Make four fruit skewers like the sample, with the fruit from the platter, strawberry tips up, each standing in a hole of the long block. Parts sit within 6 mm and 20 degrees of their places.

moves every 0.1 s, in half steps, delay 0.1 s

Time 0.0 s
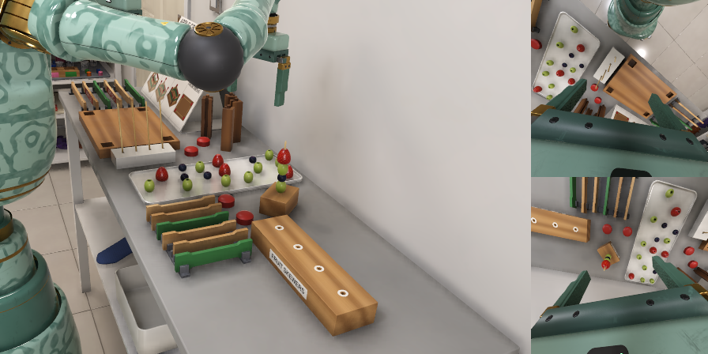C526 R499571495500600500421500561110e483537428 L419565546500600501421500561110e363506591

hold
B499497499
B496491495
R501500498 B492482490
B489474486
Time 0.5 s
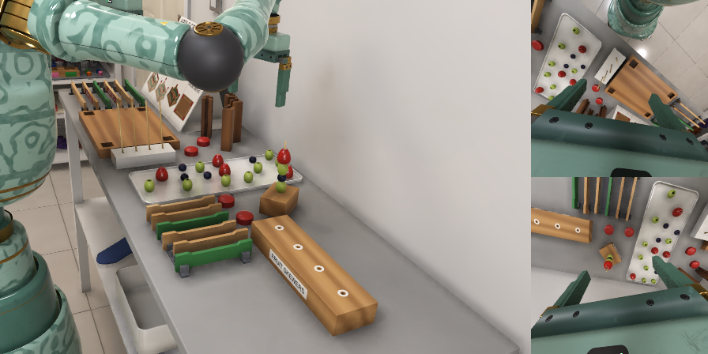C526 R501571490500600499422500563110e484537423 L422565543501600500422500562110e366506588

L502498492 B487469484
B486467483
B486468483
B488472485
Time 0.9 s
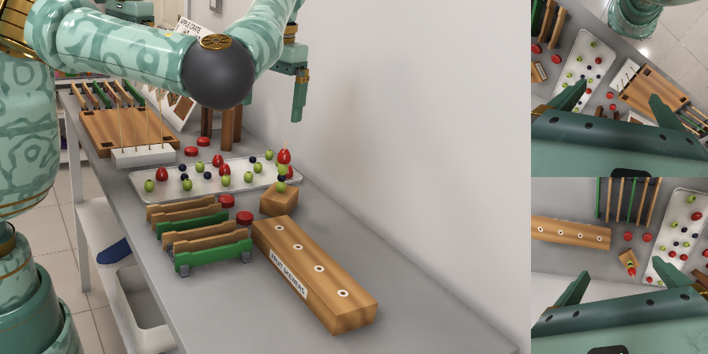C526 R508571469499600500425500566110e488537404 L432565526500600501425500566110e379506574

B491479489
B494488494
hold
hold
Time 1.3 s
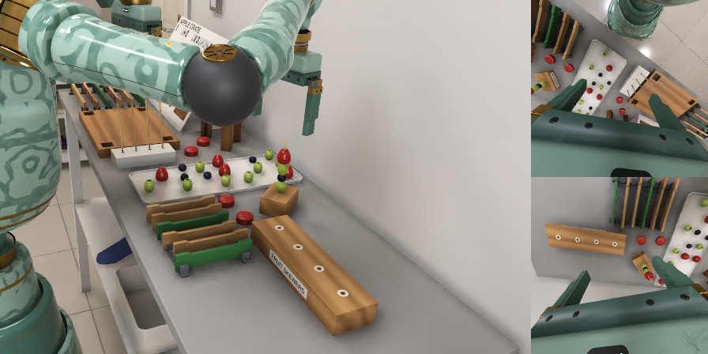C526 R511571460499600500427500568110e489537395 L436565518500600501426500568110e383506568

hold
L500500500
hold
hold
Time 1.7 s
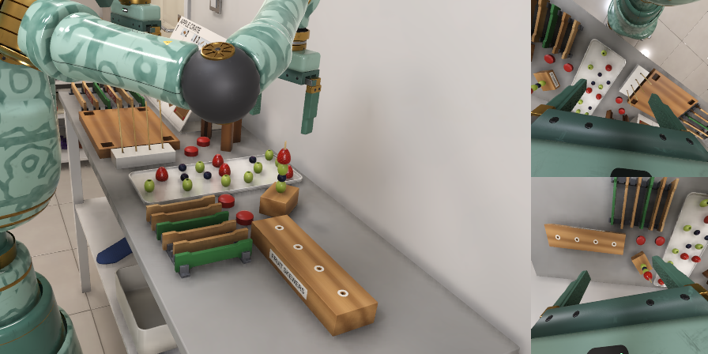C526 R511571460499600500427500568110e489537395 L436565518500600501426500568110e383506568

hold
L492500503
L485500504
L471498508
